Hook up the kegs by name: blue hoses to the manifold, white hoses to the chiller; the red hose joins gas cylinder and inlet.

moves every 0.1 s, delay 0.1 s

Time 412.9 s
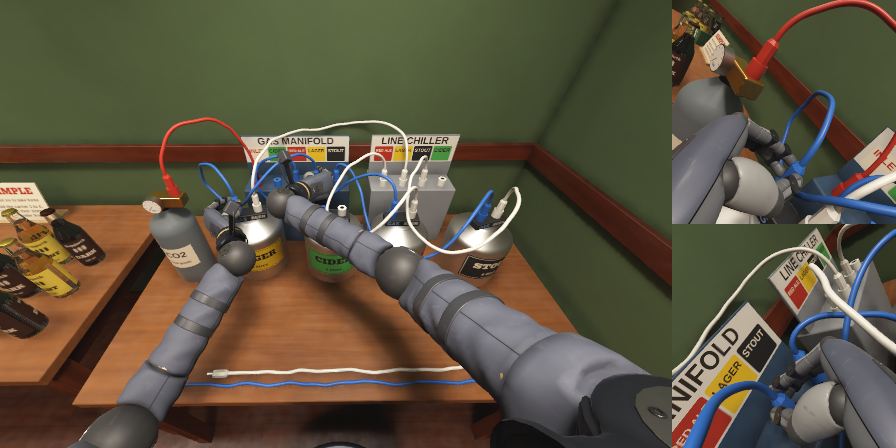C543 R486602418482529594598500519008t511533624i525553626m506558628r490543556l478542551e531594319 L432606384514524596598510484008t521462623i523437627m506440626r490457556l478458551e423621263

R501483493t504498500i499511499m500506497r501497507l501498507 L499491496497501501500t499501500i500498500m499498500
R503471485500498499500t506495500i500516500m500507497r500498507l501499506 L498482491495502503500t500501499i500496500m500496500
R507461477498495498500t505493500i499514499m500506497r500499505 L498474486494504505500t501502499i500495500m500495500e483492501
R513463474497492498500t501495501i499505500m500503500r500500502l500500502 L499472485492505506500t498507501i501497499r500502504l500501504e480489502
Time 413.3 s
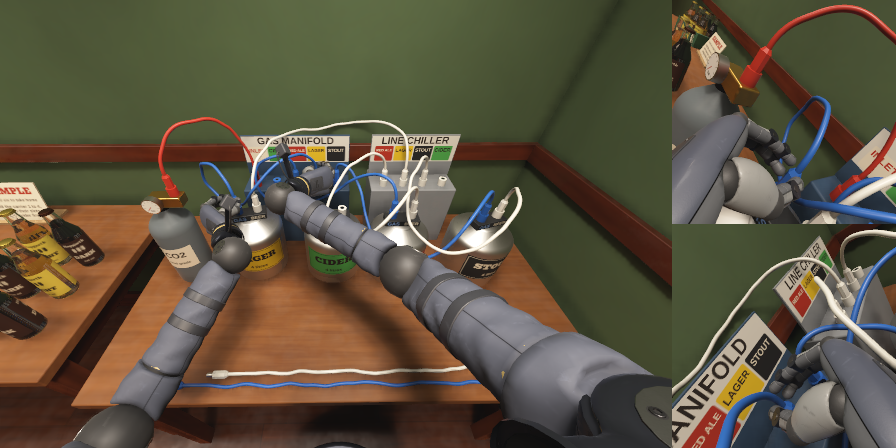C543 R486595415481529594598500520015t514532624i524562626m506563625r490540563l479539557e534594319 L432602383514528595598512482013t520464623i522435627m505438626r490457556l478458551e421620262

R519466475496491497500i500499500r500500502 L498472486491505506500t496507502i501500499m501497500r500501503l500501503e481488505
R526472474495491496500t499500500e543502504 L498472487491505506500t496505501i501502499r500502506l501502505e482487506
R532476471495491496500e546501501 L499472486491505506500t497502501r500501504l500500503e483485507
R536480470495490495500e548502497 L499474484491506507500m500500499r500500504l500500503
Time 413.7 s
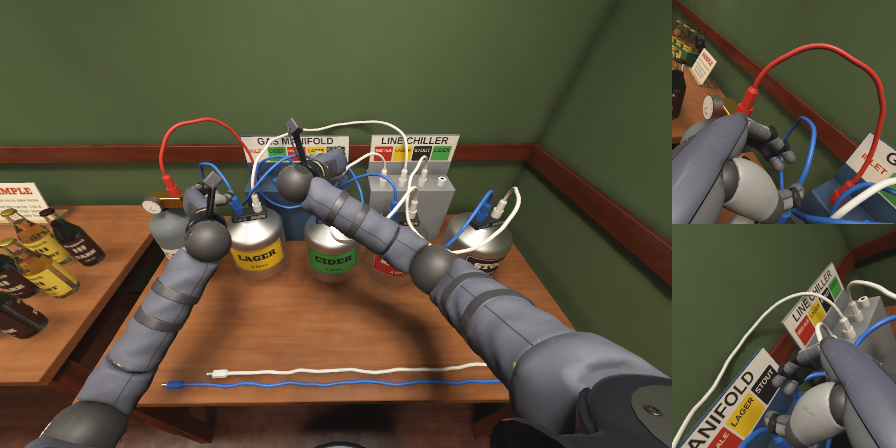C543 R494580404470535589594497533024t515527625i524566626m506566625r490540566l478539559e550595321 L431590376518541590595517473023t517471624i523433626m506434626r490458560l478460554e412615264

R538484471495490495500e548501494 L499477483491506507500t499500500i500501500r500500502l500500503
R540487472495491495500e548499492 L500480483491506507500t499500500r500500502l500500502
R541490473495491495500e549497489 L500483483491506507500r500500502
R542492474495491495500e550495486 L500487482491507507500r500500502l501500501
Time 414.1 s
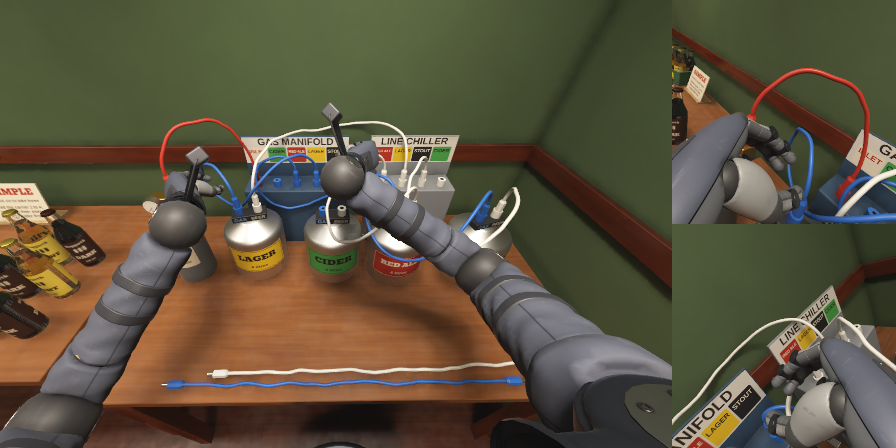C543 R510572391461543581588493546024t515527624i524566625m506566625r490540566l478539559e571596320 L431580369521554581590523462023t516472624i524434626m506434625r490459564l478460558e405608267

R543494475495492494500e550492483 L500490482491507507500r500501501
R544496476495492494500 L500494482491507508500r500501501
R544496477495492494500 L500497481491507508500l500501501
R544498477495492494500 L500500481492507507500
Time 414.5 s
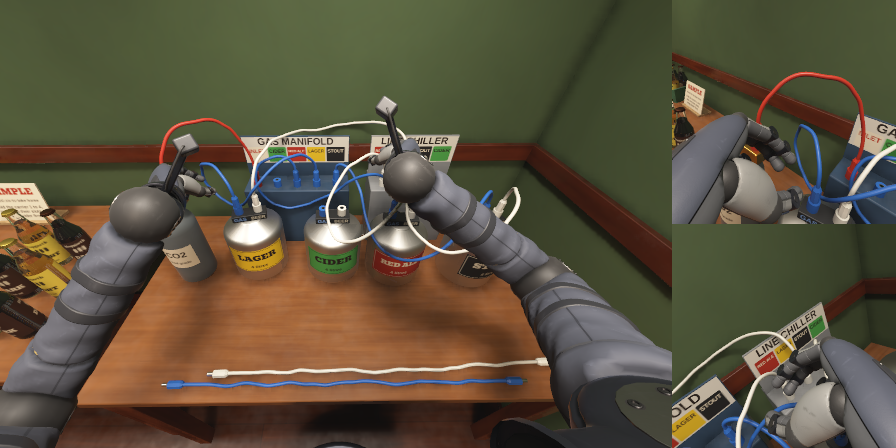C543 R528569380455552573581490558024t515527624i524566625m506566625r490540566l478539559e593593312 L431576361522567571582526450023t515472624i524434626m506434625r490460566l479460559e399603267

R545499477495492494500e556476460 L500503480492507507500
R545501478495492493500e558464452 L500507480492507508500
R543502479495493493500e555451446 L501508481492507507500
R531502484496495495500 L501507486494505505500
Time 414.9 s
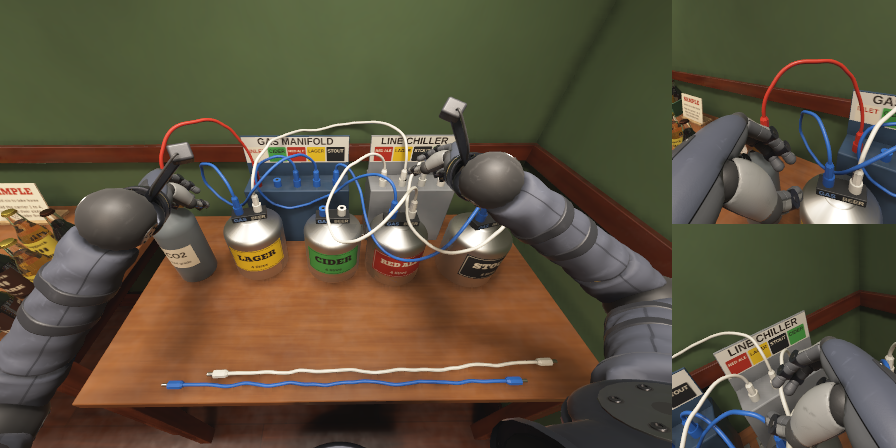C543 R548569369452561563572487568024t515527624i524566625m506566625r490540566l478539559e618582294 L431578351520578560573529438023t515472624i524434626m506434625r490460566l479461560e394600264

R517501490498497497500e524463469 L500505491497503503500
R511502494498498498500e512484480 L499506494498502502500
R510502495498498498500e506504485 L499505495498502502500
R512502495499498497500e501519488 L500504495497502502500
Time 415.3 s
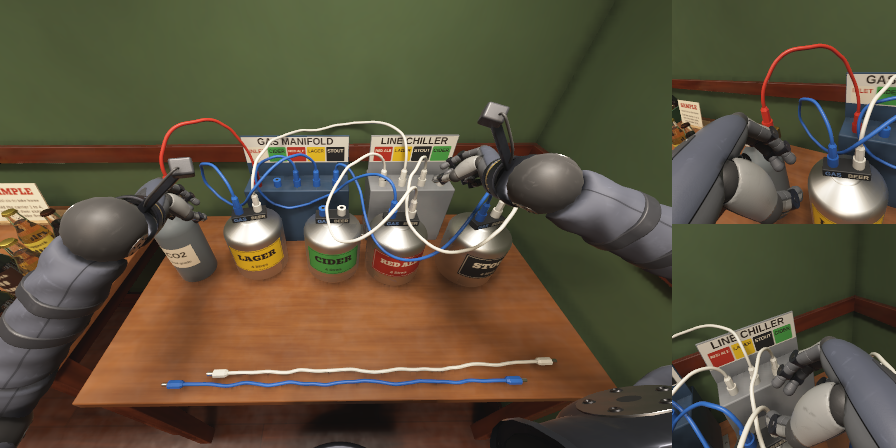C543 R557570364452566558567486572024t515527624i524566625m506566625r490540566l478539559e630567280 L431581347519582554568529432023t515472624i524434626m506434625r490460566l479461560e391600262

R515502494499498497500e498526489 L501504494497502502500
R517502492498498497500 L501505493498502503500
R525505487497496496500 L501510488496504504500
R536509482496494493500 L501515482494506506500
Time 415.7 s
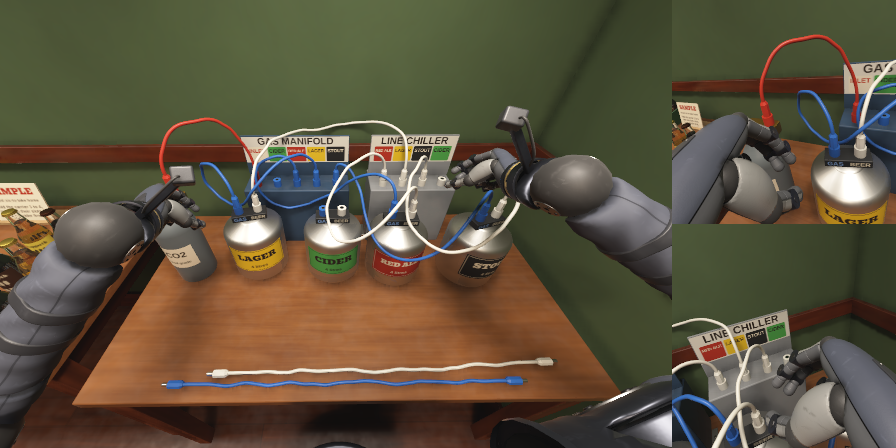C543 R563571361453570554564485576024t515527624i524566625m506566625r490540566l478539559e630577274 L431583344517585550564528429023t515472624i524434626m506434625r490460566l479461560e390599260

R542513478496494492500 L501519479493507507500
R542514477496494491500 L502520479493508507500
R540517477495494491500e490524466 L502521480493508507500
R537519477495493490500 L501523480493507507500
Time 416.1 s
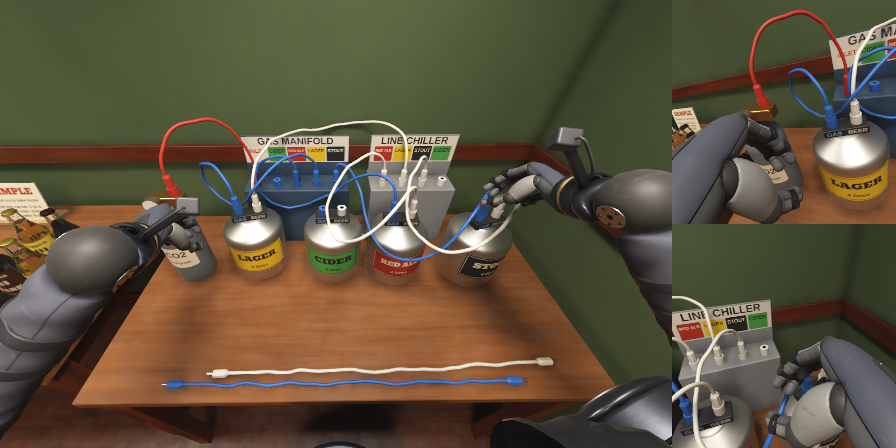C543 R578576353455576546556484581024t515527624i524566625m506566625r490540566l478539559e625597261 L431590336514590541556527421023t515472624i524434626m506434625r490460566l479461560e386600254

R535522477495493490500 L501524480493507507500
R534524476495494490500 L501525480493508507500
R532526476496494490500 L501525480494507507500e490498481
R530528476496494490500 L502526480494507506500
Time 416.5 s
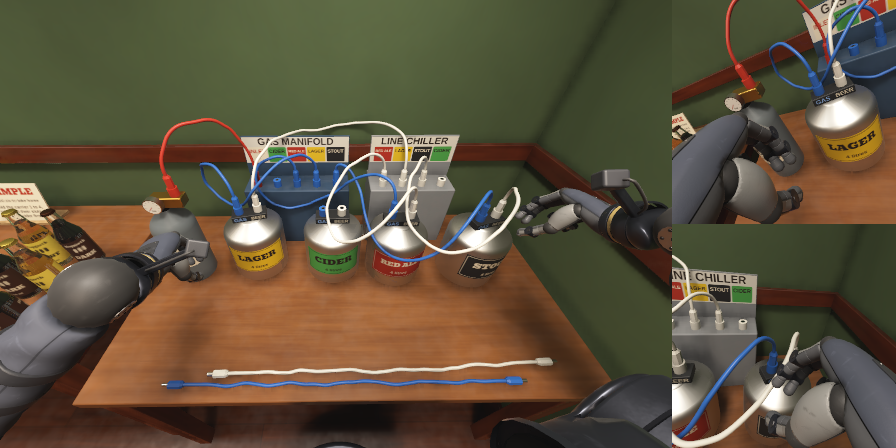C543 R597587341464586535544483588024t515527624i524566625m506566625r490540566l478539559e620605246 L432602326507596529542523412023t515472624i524434626m506434625r490460566l479461560e383601246

R528530476495494489500 L502526481494507506500
R526532476495494489500 L502526482494507506500
R523533476496494489500 L502527482494507507500
R522535476496494489500 L502528481494508507500
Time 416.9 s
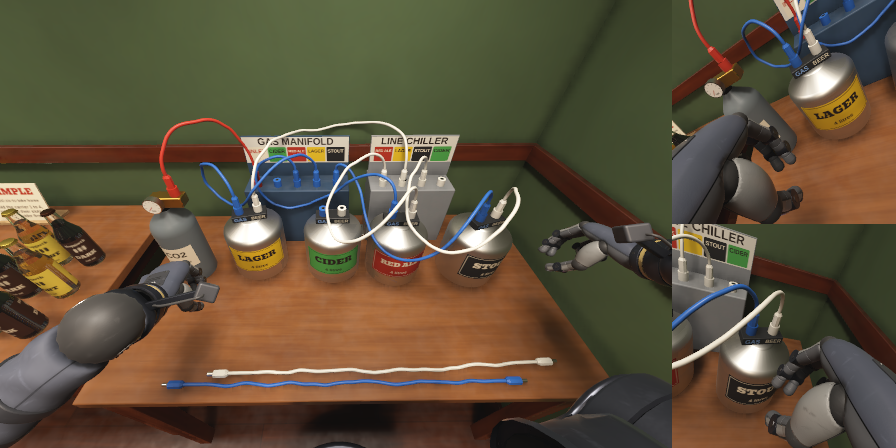C543 R610600330475593526533483593024t515527624i524566625m506566625r490540566l478539559e614610232 L433614317500598520530519406023t515472624i524434626m506434625r490460566l479461560e380600238

R521536477495494489500 L502528482494508506500
R519537477495494489500 L501528482494507506500
R517538477496494488500 L501528483494507506500
R516538478496494488500 L502528483494507506500
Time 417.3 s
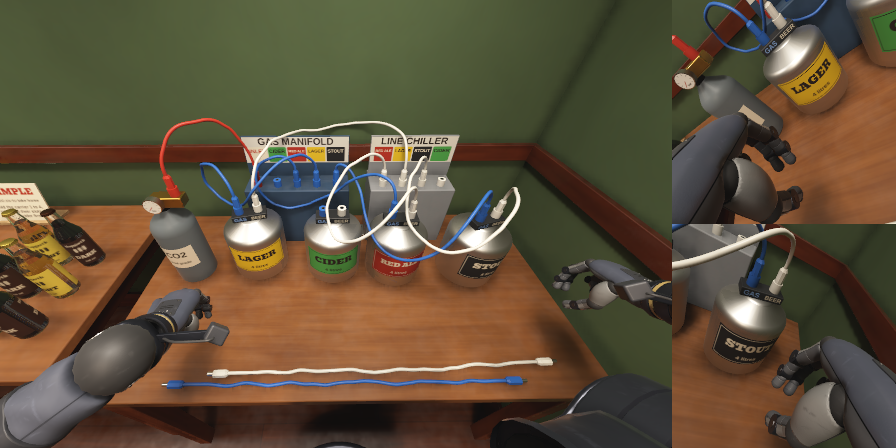C543 R619614321487597519523484596024t515527624i524566625m506566625r490540566l478539559e607611219 L433624310493599512519513403023t515472624i524434626m506434625r490460566l479461560e378601231

R514540478496495488500 L502529483495506506500
R512541479496495488500 L502530484496505505500e498500489
R509542481496494488500 L501532484498503502500e499500485
R506543483496494487500 L501532485
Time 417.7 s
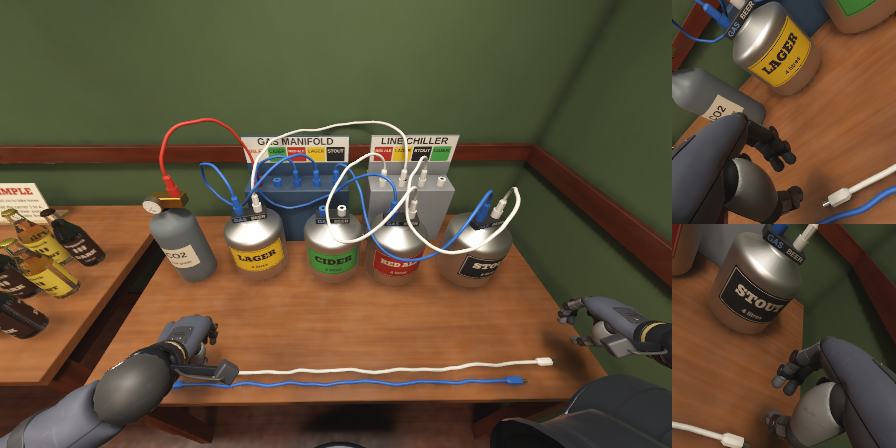C543 R627634310505599512511487599024t515527624i524566625m506566625r490540566l478539559e598612208 L434639301484599505507506400023t515472624i524434626m506434625r490460566l479461560e378602226

R502544486496495487500 L501533488
R498540489497496489500 L500530492500500500500
R498524495498497494500 L500518496
R499508499 L501506499
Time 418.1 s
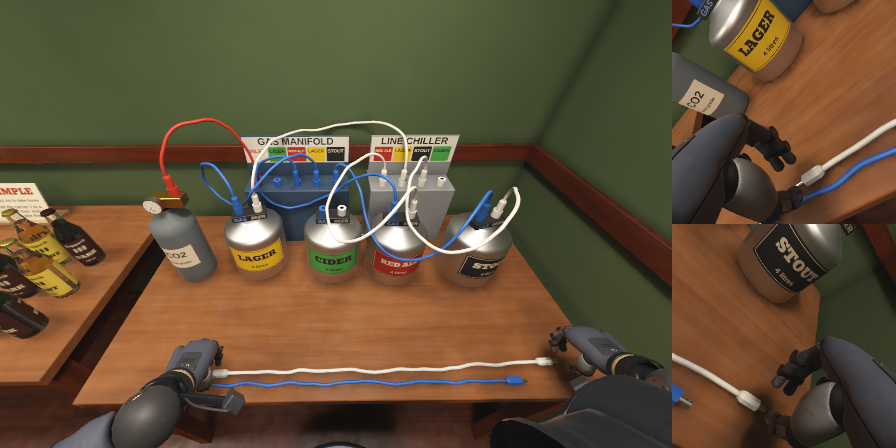C543 R629650304521598508502491600024t515527624i524566625m506566625r490540566l478539559e590613203 L434651296484599504506505400023t515472624i524434626m506434625r490460566l479461560e379603219

hold
hold
hold
hold
R500499500
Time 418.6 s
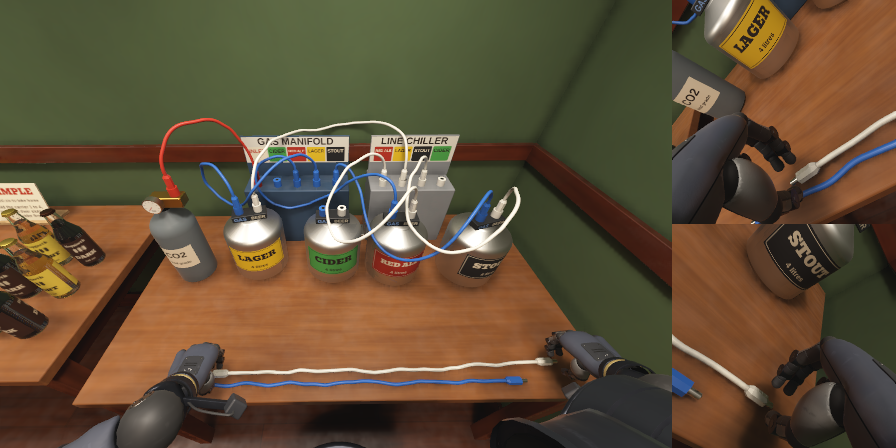C543 R628654303524597507499493600024t515527624i524566625m506566625r490540566l478539559e589613202 L434654295484599504506505400023t515472624i524434626m506434625r490460566l479461560e379604218

R500499500 L500499501
R500499500
hold
hold
R500504504500499500500 L499504504500501500500
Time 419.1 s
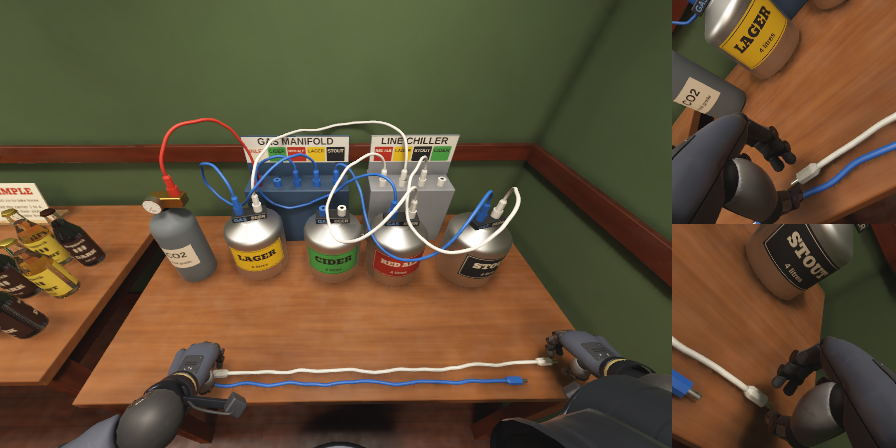C543 R628654303524597507500492600024t515527624i524566625m506566625r490540566l478539559e589613202 L434654296484599504506505400023t515472624i524434626m506434625r490460566l479461560e379604219

R500510508 L498509509
R501517511500498500500 L499516512500501500500
R500522511500497500500 L499521512500501500500
R500520507 L499520508500501500500
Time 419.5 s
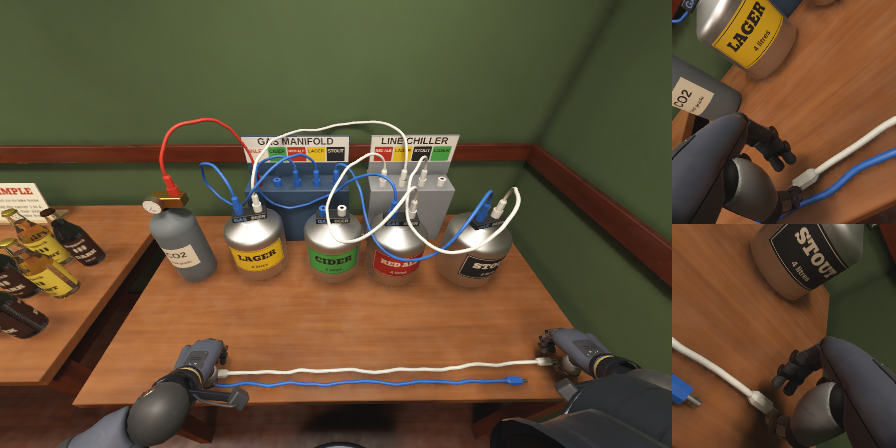C543 R628658306524597508498493600024t515527624i524566625m506566625r490540566l478539559e590615205 L434658299484599505505505400023t515472624i524434626m506434625r490460566l479461560e380605220

R500515503500499500500 L499515503500501500500
R500512500 L499511500
R500509500 L500508499
R500507500 L500506497
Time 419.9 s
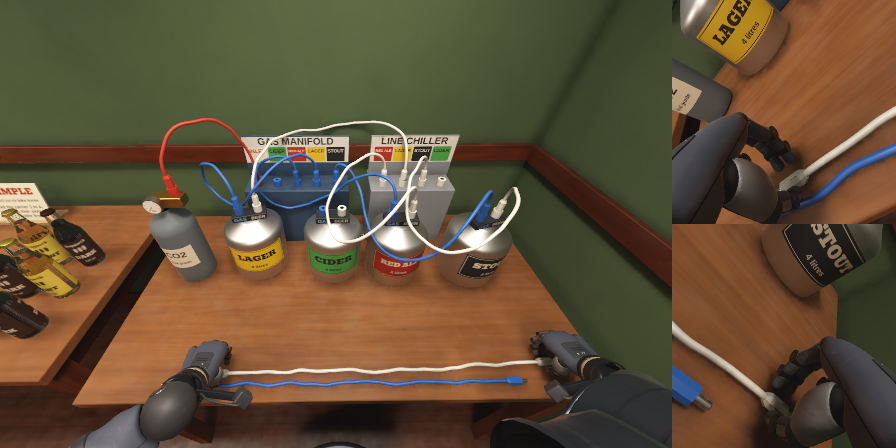C543 R628665308523597508495493600024t515527624i524566625m506566625r490540566l478539559e590616207 L433665301484599504504505400023t515472624i524434626m506434625r490460566l479461560e382607220

R500504500 L500505496
L500504497
hold
hold
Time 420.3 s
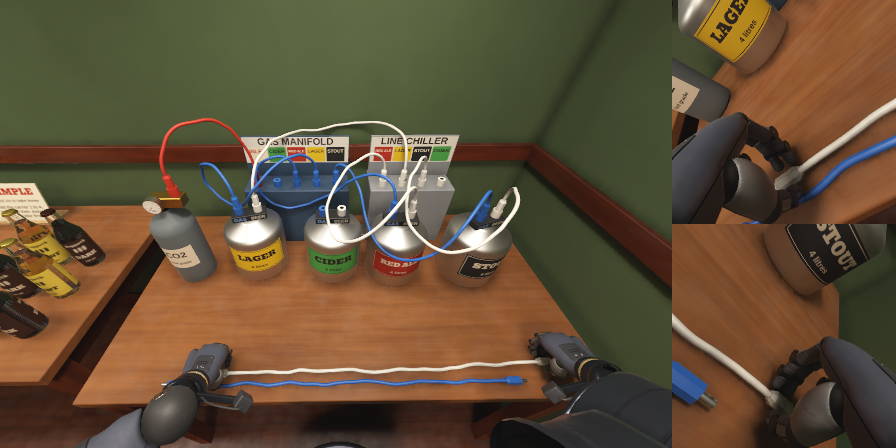C543 R628667308523597508495493600023t515528624i524566625m506566625r490540566l478539559e590617208 L433667300484599505504506400021t514470624i524434626m506434625r490460566l479461560e382608219

Lt501503501
Rt500500501 Lt501504501
R500501500
Lt501505501
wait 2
L500499499t501506501
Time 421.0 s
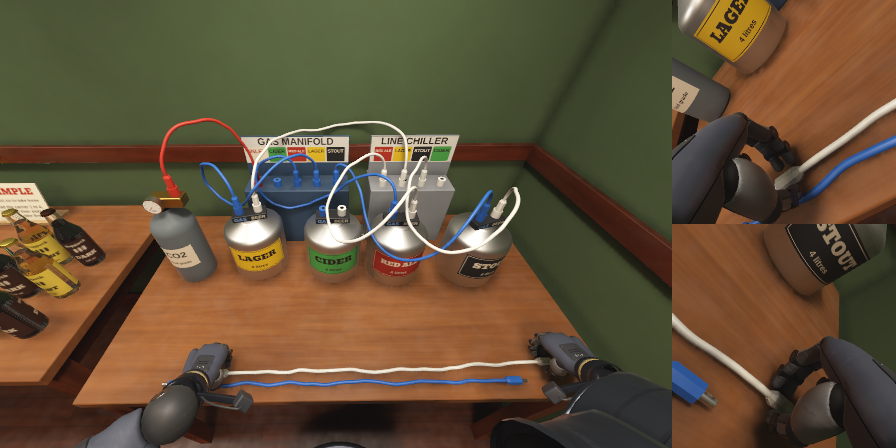C543 R628667308523597508495493600023t515528625i524566625m506566625r490540566l478539559e590617207 L433667300484599505504505400021t515470624i524434626m506434625r490460566l479461560e382608219

Rt500499500 L499496499
L499496502
L500499504t500499500
L501502504t500497500
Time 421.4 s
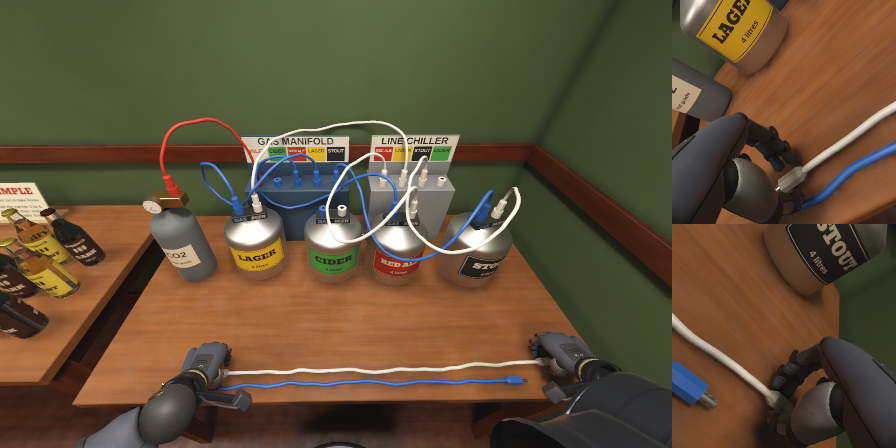C543 R629667308523597508495493600023t515528625i524566625m506566625r490540566l478539559e590617207 L433666301484599505504505400027t516476625i524434626m506434625r490460566l479461560e382607219

Rt501499500 L501504504e500500504
L500504502
L500504501
hold
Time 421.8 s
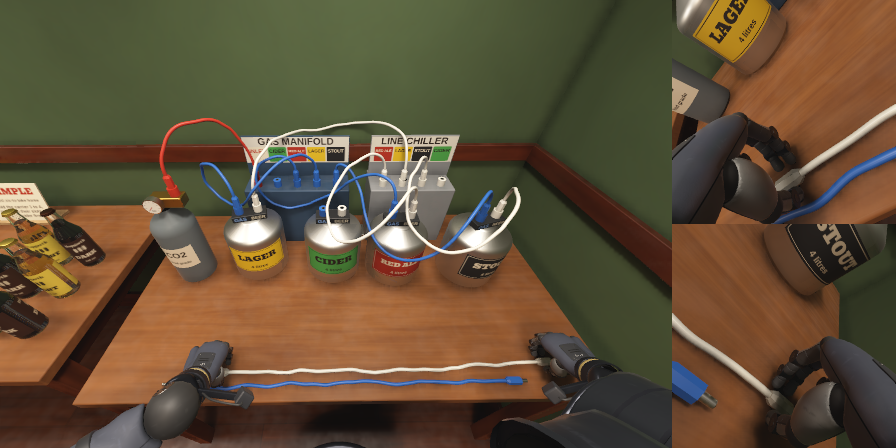C543 R629667308523597508495493600023t515528624i524566625m506566625r490540566l478539559e590617207 L433667302484599505504505400024t516473625i524434626m506434625r490460566l479461560e382608221

Rt501499500
hold
Lt500499499
Rt501501500i500498500m500499500 Lt500497499i500502500m500501500
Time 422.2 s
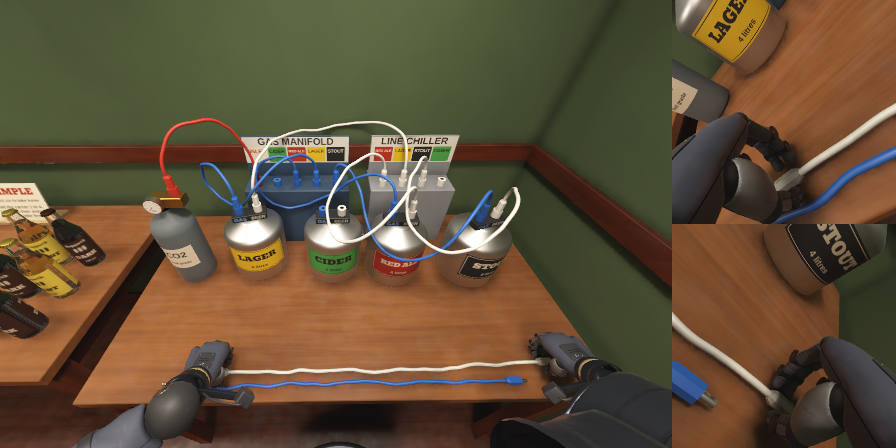C543 R629667308523597508495493600023t515528624i524566625m506566625r490540566l478539559e590617207 L433667302484599505504505400024t515473625i524434626m506434625r490460566l479461560e382608221

Rt500504500i500495500m500495500 Lt500494500i500506500m500504501
Ri500494500 Lt500495500
Rt500505500i500494500m500495500 Lt500495500i500506500m500505500
Rt500504500m500495500 Lt500499500i500501500m500506500
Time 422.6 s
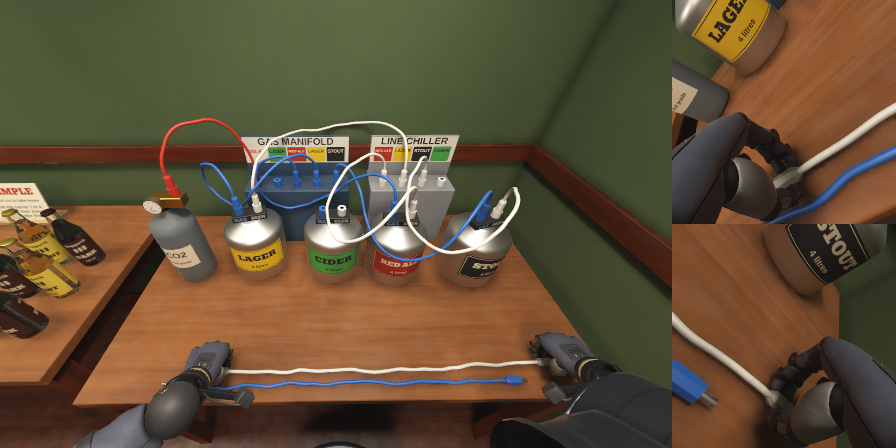C543 R629667308523597508495493600016t515530624i524561626m506562625r490540566l478539559e590617207 L433667302484599505504505400016t515469625i524439626m506437626r490460566l479461560e382608221

Rt501500500i499500500m500495500 Lt501498499i500502499m500501499
Rt501506498i499496498m500498498r500500499 Lt501490497i499505498m500503498r500500499l500500499
Rt502514496i498492497m500496497r500500497l501500498 Lt502482494i499509497m500506496r500500497l501500497
Rt502522493i498489496m500493496 Lt502478493i498511497m500509496
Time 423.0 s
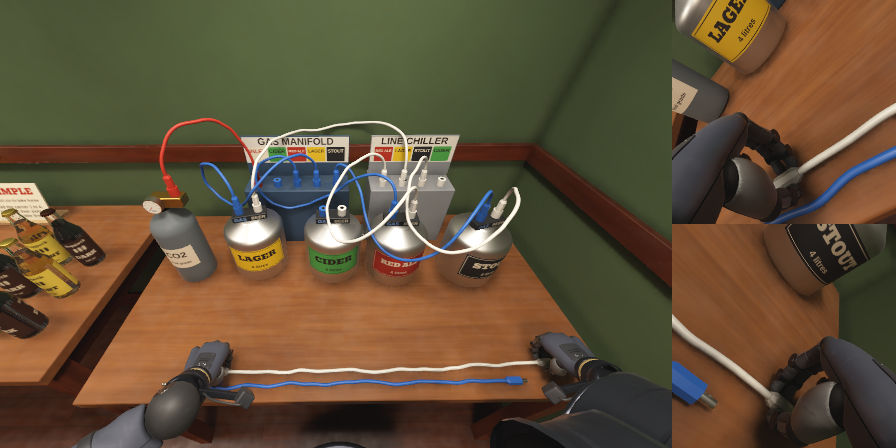C543 R629667308523597508495493600014t515530624i524559625m506559625r490540566l478539559e590617207 L433668302484599504504505400014t515469624i524440625m506439625r490460566l479461559e382608221

Rr500500497l501500497 Lr500500497l501499497
Rm499492497r500500497 Lr500500497l501500497
Rt503520493r500500497l501500498 Lt503480493i498510496r500500497l500500498
Rr500500497l500500498 Lr500500497l500500498
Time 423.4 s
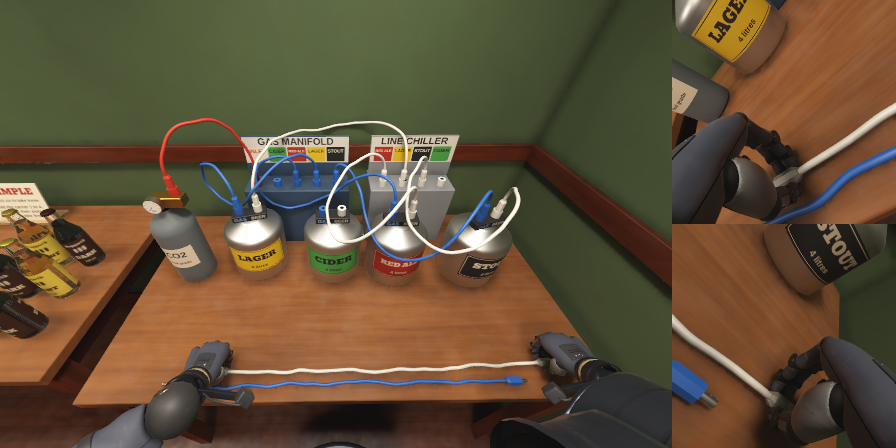C543 R629668308523597508495493600013t514532624i523559625m507559625r490540562l479539556e590617207 L433668302484599505504505400013t514467624i524441626m507439625r490460562l479460556e382608221

Rr500500497l500500498
Lr500499497l500499498
Rt503520493i498489496m500491496r500501498l500501498 Li498511496m499509496l500499498
R499498500501500501500t503522492i498488496r500501498 L501497500500499499500t503478492i498512496m499510496l500499498
R498492500503501503500l500501498 L502493501500499497500r499499499
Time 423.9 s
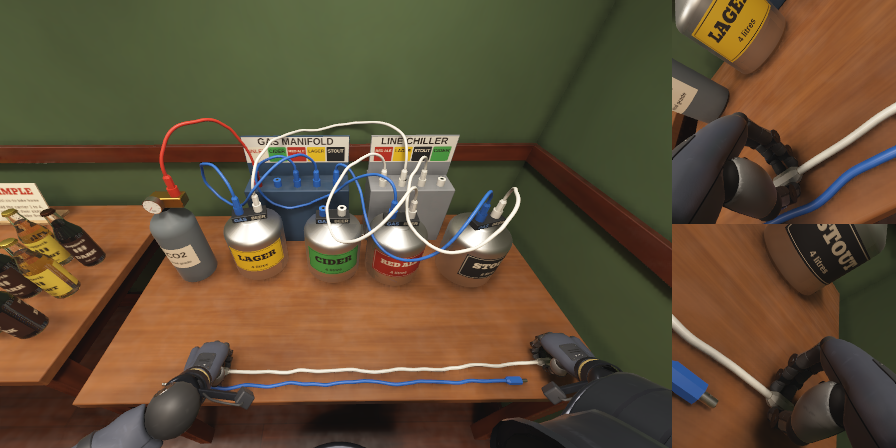C543 R629668308523597508495493600012t514532624i523559625m506559625r490540558l479540553e590617207 L433668302484599505504505400013t514467624i524441626m507439625r491459558l479460553e382608221

R496481498505502506500m499490496r500501499l500501499 L504483502501498494500r499499499l500499499
R494469496507504509500l500501499 L506473504502496491500
R493461495508505511500 L508466506502495489500
R493458495509505512500r499501499 L508463508502495489500t504478492r500498499
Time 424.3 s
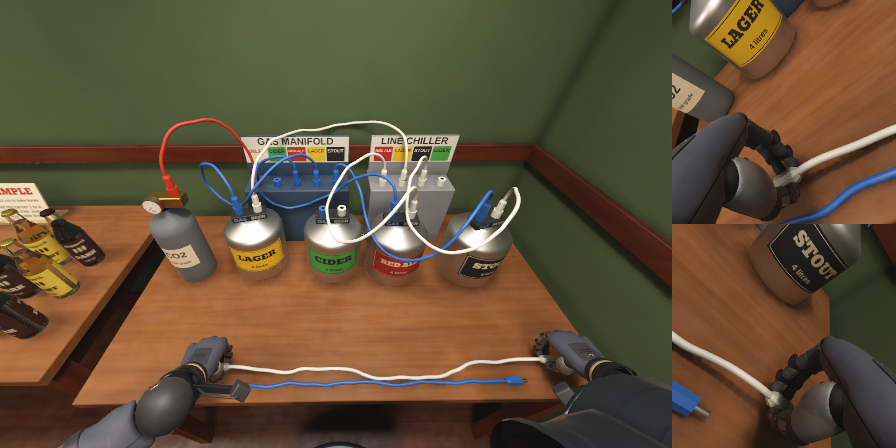C543 R627662307517598513498487599012t514532624i524559626m506559625r490541557l478541551e590614204 L435662302491599505507506400013t514467624i524441626m506439625r490459557l478459551e381606220

R494457496509506512500 L509462510502495489500
R494456497509507512500 L510461511502496489500e496493511
R494456498509507512500 L510461511502496489500e496493512
R495457499509506511500 L509462511503495489500e498496512
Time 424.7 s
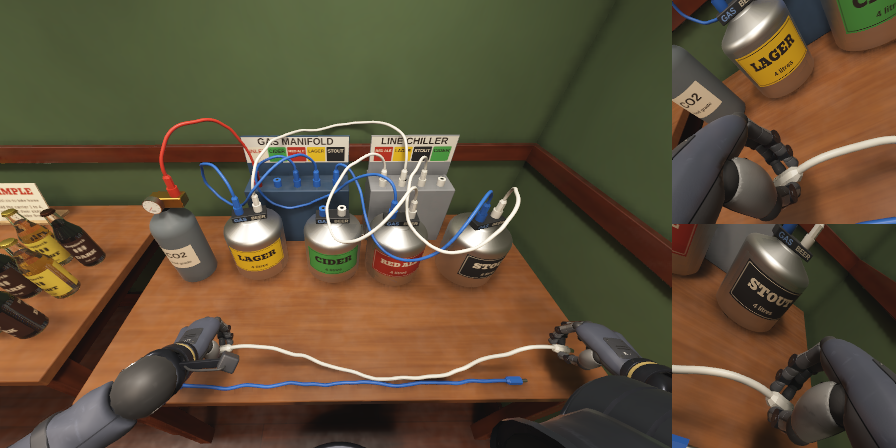C543 R623641306500596527513473596012t514532624i523559626m506559625r490542556l478541551e588611199 L440644307509599509516507402013t515467624i524441626m506439625r490457556l478458551e379604224

R495458501509507511500 L510462511503495489500
R495459503509508512500 L510462511503495490500
R495461506509508512500 L510463512503495490500
R495462508509508512500 L511464513504495489500
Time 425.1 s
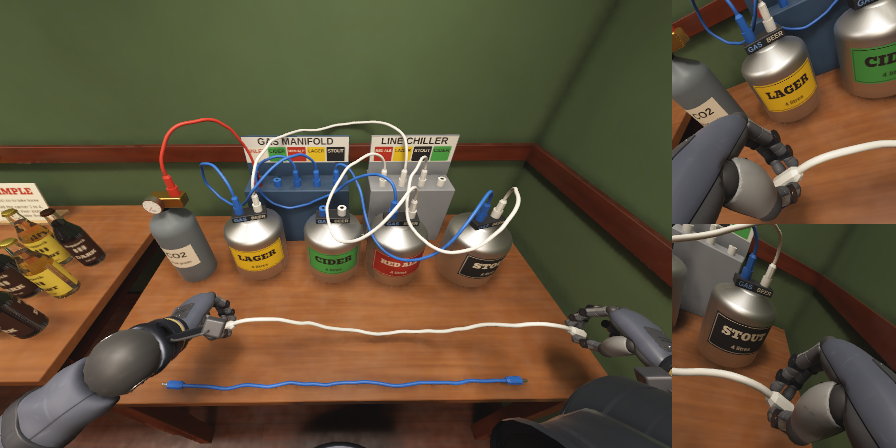C543 R620621307487591541528464589012t514532624i523559626m506559625r490542556l478541551e587610198 L445627312524596515525508404013t515467624i524441626m506439625r490457556l478458551e379603230

R496464511509508512500 L512464513504495489500
R496466514509508512500e505510515 L512465512504495489500
R495468517509509512500 L513466513504495489500
R495470519508510512500 L513467514505494489500
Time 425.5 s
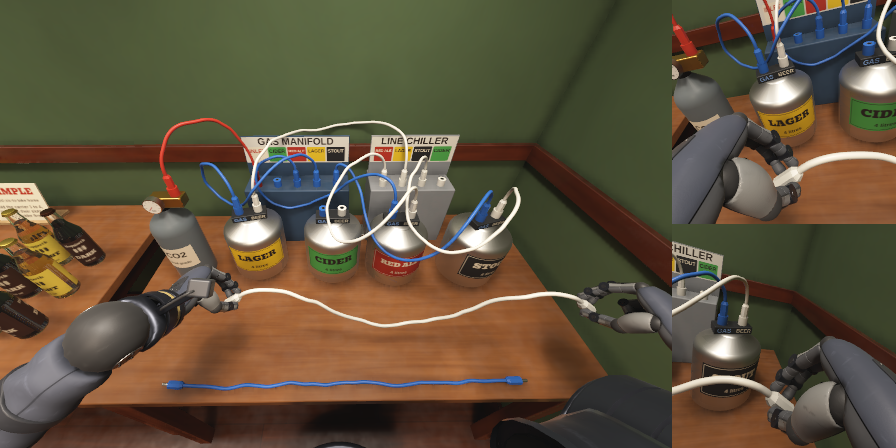C543 R618607311479582553543460581012t514532624i523559626m506559625r490542556l478541551e589613202 L449613317536591521533509406013t515467624i524441626m506439625r490457556l478458551e382604238

R494472522508510512500 L513468515505494489500e512502524
R494473524509510512500 L514469516505494489500
R494476528508510512500 L514471517506493489500
R493478531508510512500 L515474517506493489500
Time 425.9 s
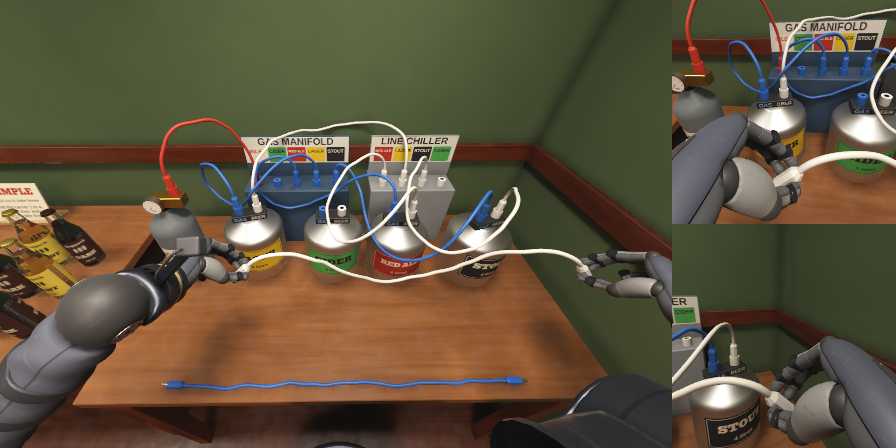C543 R615592322473569568564460566012t514532624i523559626m506559625r490542556l478541551e592619213 L457596325550581533544509410013t515467624i524441626m506439625r490457556l478458551e388606249

R492479533508510512500 L516475518507493489500
R490478534508510512500 L516477519507493489500
R489478536507510511500 L516480521507493489500
R488479539507510511500 L516483522507493489500
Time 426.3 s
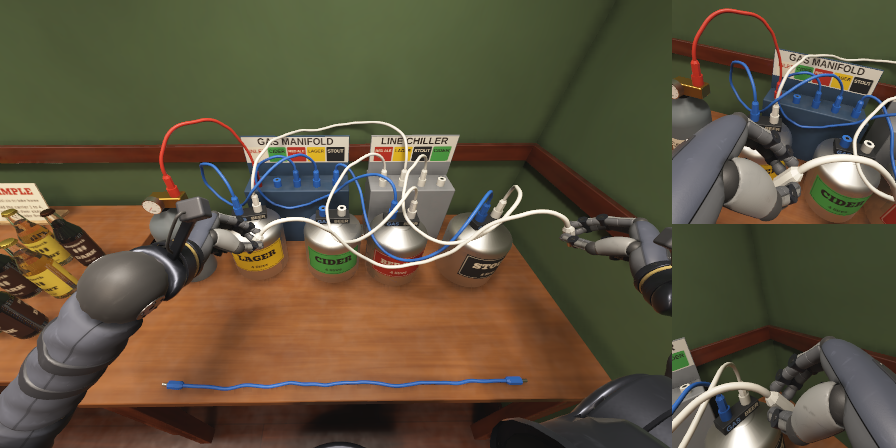C543 R612582336473555579580467551012t514532624i523559626m506559625r490542556l478541551e595625233 L464585333558568546554510417013t515467624i524441626m506439625r490457556l478458551e397608259

R488482541507510511500 L517486524507493489500
R487484542506510511500 L518489525508493489500e525505514
R488487543506510510500 L518491527508492490500
R489490544506510510500 L518493528508492490500
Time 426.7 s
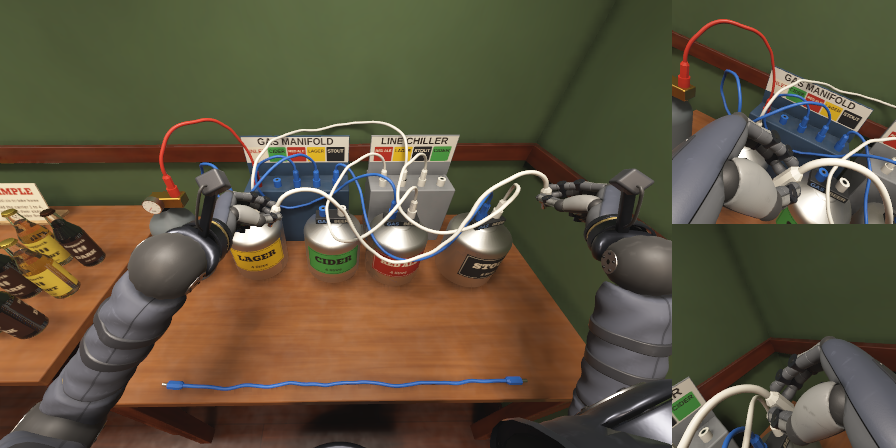C543 R606573354477543588591477535012t514532624i523559626m506559625r490542556l478541551e594627259 L471578344562552558564508424013t515467624i524441626m506439625r490457556l478458551e408611266

R490495545506510510500e478498546 L518497529508492490500e523503511
R491499545506509510500e474497541 L518500531508492491500e513495513
R491503546505509509500e471496536 L517502532508493491500e511491515
R491507547505508508500e470495532 L517505533507493491500e519497512
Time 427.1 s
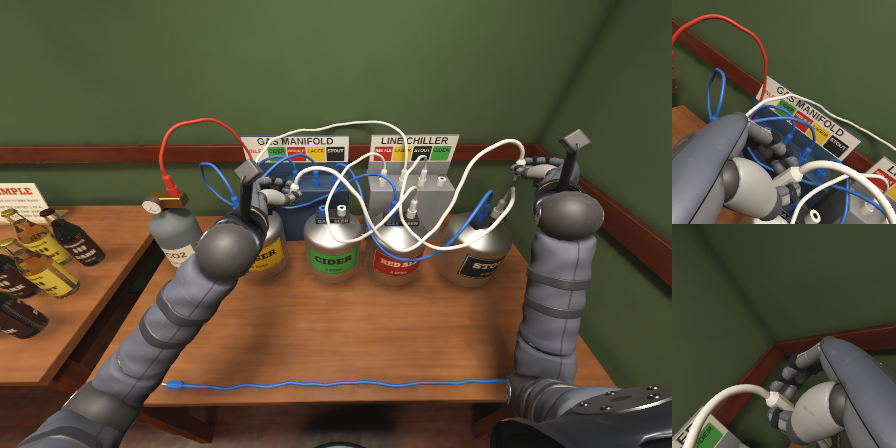C543 R602570372484533593597487521012t514532624i523559626m506559625r490542556l478541551e584626280 L478575356561538570573507432013t515467624i524441626m506439625r490457556l478458551e418612272

R493511547504506506500e475494527 L517508534507492492500e528503508
R495515547e483492523 L517512534507492492500e532506506
R496518546e488491520 L516516534505495494500e528503506
R495522545e489491518 L515519533e522498507
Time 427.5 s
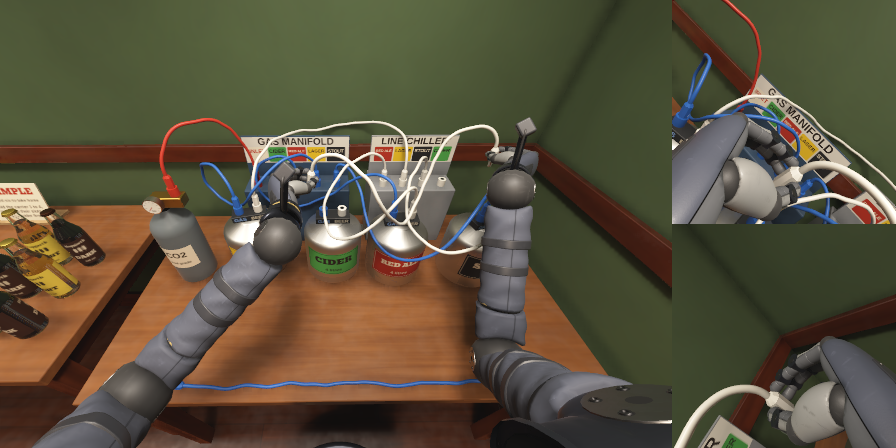C543 R599574396491526596599497510012t514532624i523559626m506559625r490542556l478541551e574623292 L487578373556520581582504443013t515467624i524441626m506439625r490457556l478458551e428612276

R494524539 L511521528e515496507
R495525529 L507523520e504493507
R498521517 L504520512e498493506
R500515508 L502513505
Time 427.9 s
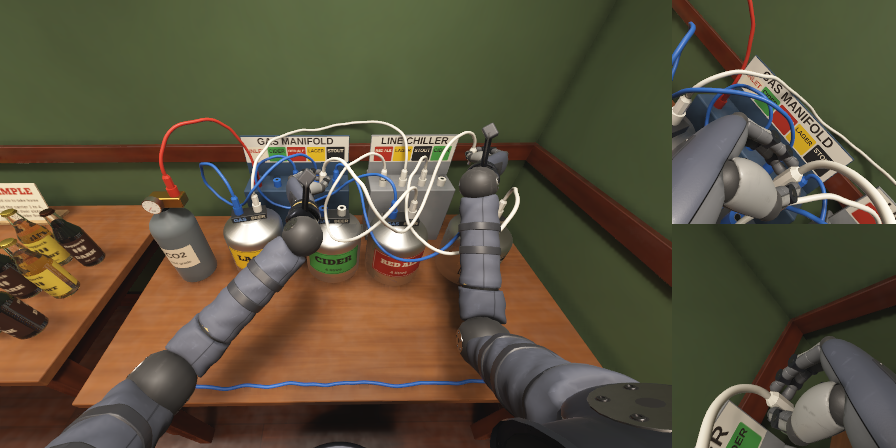C543 R596584413491526596599496511012t514532624i523559626m506559625r490542556l478541551e569620298 L492587386555517582583503444013t515467624i524441626m506439625r490457556l478458551e435610279

R500509502 L501506501
L500502500500500500500
Li497513495
hold
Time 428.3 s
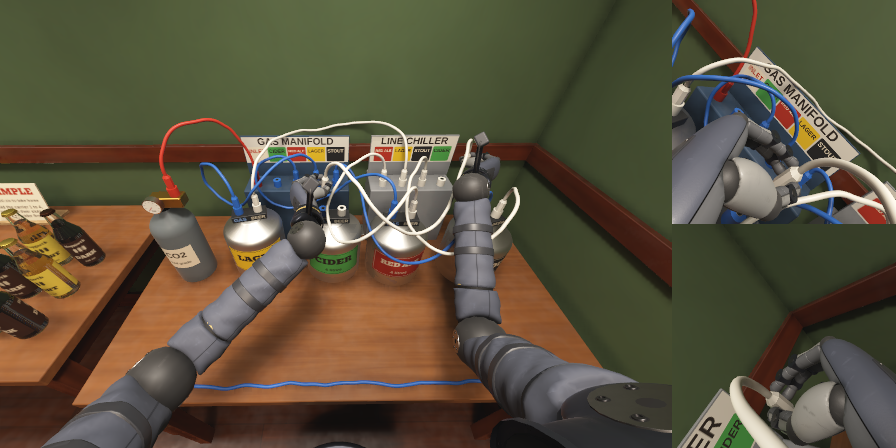C543 R596589415491526596599496511012t514532624i523559626m506559625r490542556l478541551e568620298 L493591387555517582583503444013t515467624i524441626m506439625r490457556l478458551e435610280

hold
hold
hold
hold
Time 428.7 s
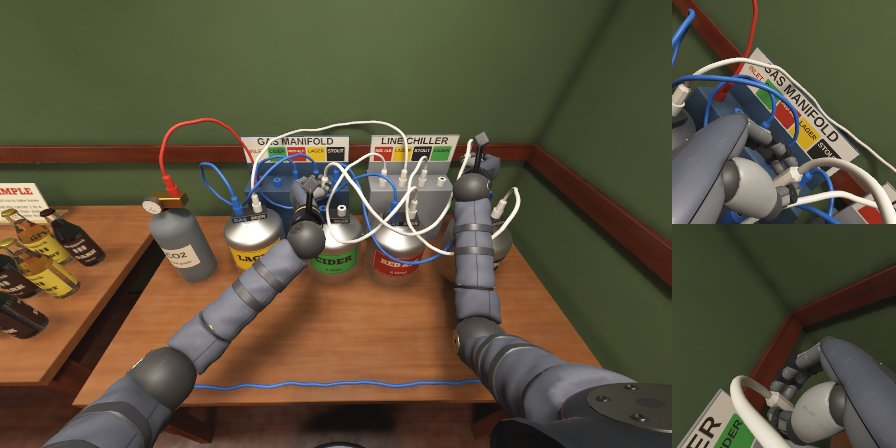C543 R596589415491526596599497511012t514532624i523559626m506559625r490542556l478541551e568620298 L493591387555517582583503444012t515467624i523441626m506439625r490457556l478458551e435610280

hold
R495501501
R489503503 L502500499
R483507505500500501500 L508503498e501496503
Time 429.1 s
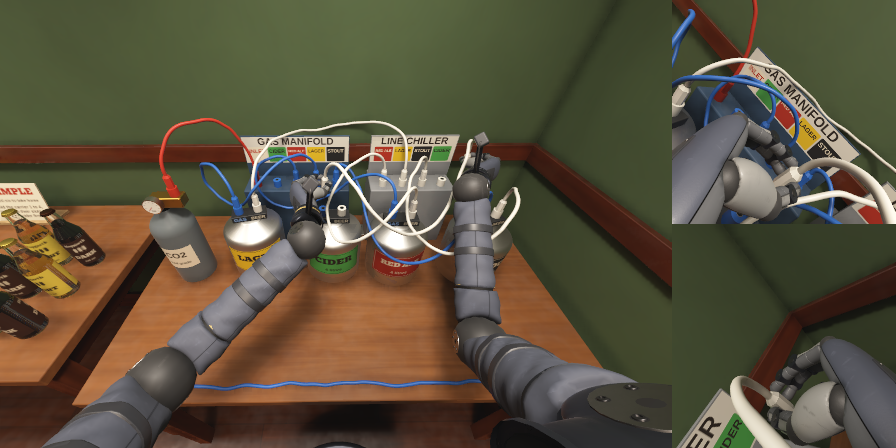C543 R595589415491526596599497511012t514532624i523559626m506559625r490542556l478541551e568620298 L493591387555517582583503444012t515467624i523441626m506440625r490457556l478458551e435610280

R479510506 L516507496e502493506
R480515506 L523513495501500500500e504492508
R485517504 L525519494e506492508
R492515502501500501500 L518519496e504494505
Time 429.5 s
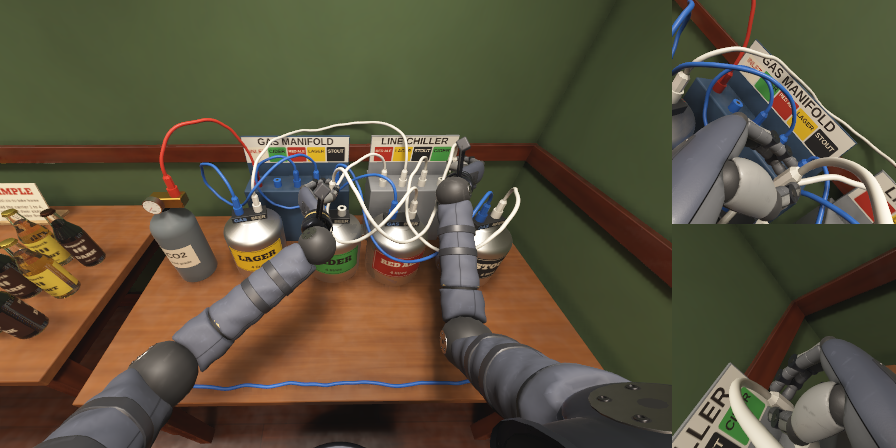C543 R588593418491526596599497511012t514532624i523559626m506559625r490542556l478541551e562621299 L499594386554517582583504444012t515467624i523441626m506440625r490457556l478458551e436608282

R497511501 L508514498e501497503
R499507500 L502510499e498497502
R499505500 L499507499t503477491m499511495e497496503
R500505499 L499505500e496496503
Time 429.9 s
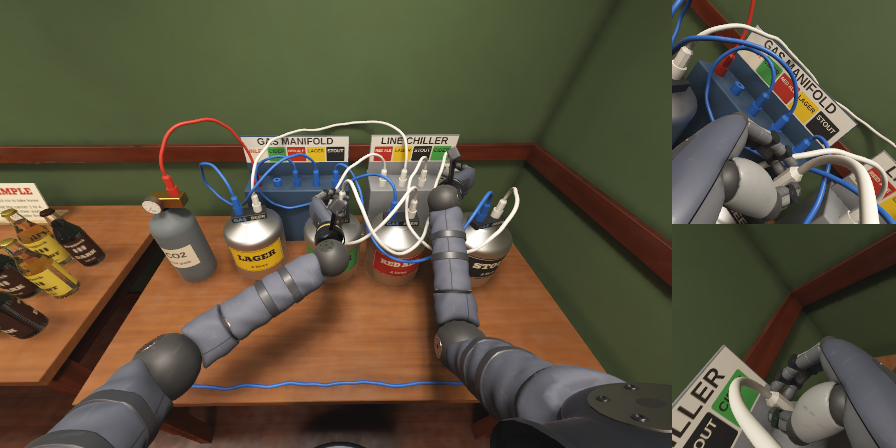C543 R585598419490525596599498510012t514532624i523559626m506559625r490542556l478541551e560622297 L504600385554516582583504444012t515467624i523441626m506440625r490457556l478458551e437605284

R500505499 L500505500e497496503
Rt504522492i499489497m499490495r500501500
R500503501499500500500
hold
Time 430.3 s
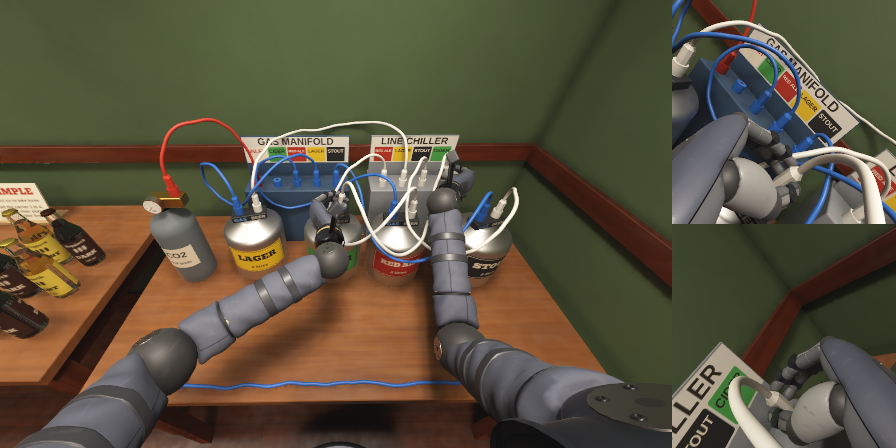C543 R585600419490524597599498511012t514532624i524559626m506559625r490542556l478541551e560623297 L504602385555516582583504444012t515467624i523441626m506439625r490457556l478458551e436604285

hold
L500498500e498496502
L500494500e496493504
L499494501e497494504
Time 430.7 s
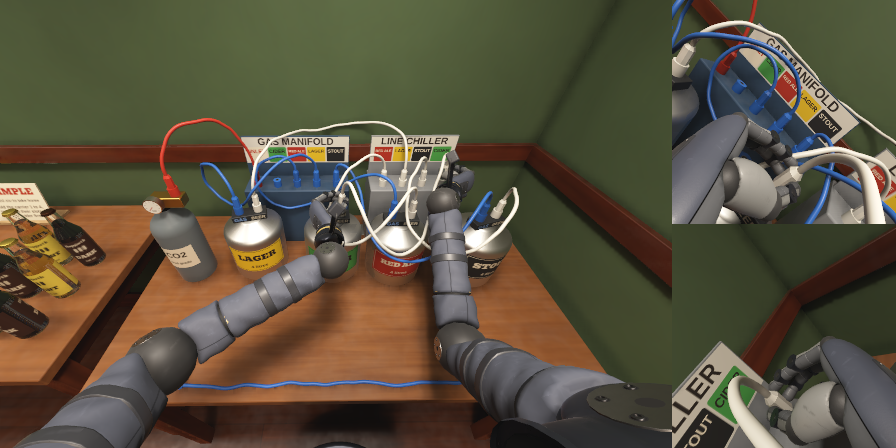C543 R585600419490525596599498511012t515532624i525559626m505559625r490543556l478541551e560623297 L504602385555516582583504444012t514467624i523441626m506440625r490457556l478458551e435603285

L499499501
L500502501
L500503501
L501504501
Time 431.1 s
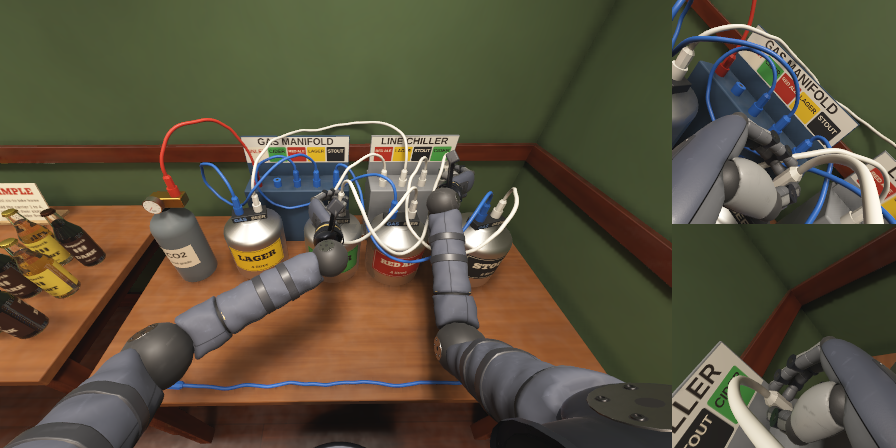C543 R585600419490525596599498511012t515532624i525559626m505559625r490543556l478541551e560623297 L503601385555517582583504444012t514467624i523441626m506440625r490457556l478458551e434602286

L500505500
Rt501522491i497489495m500491496 L500504500
hold
hold
